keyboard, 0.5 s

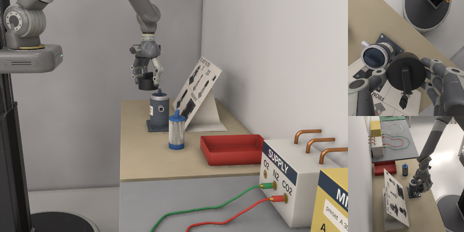R -109 316 1540, 0 100 0, -69 0 73, 81, tips 0 -52 176, 30 44 178, 0 52 178, -30 42 178. Base. Camera 508, 1 30 95, 100 -2 0

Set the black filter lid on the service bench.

> a30 f78 w49 e40 x15
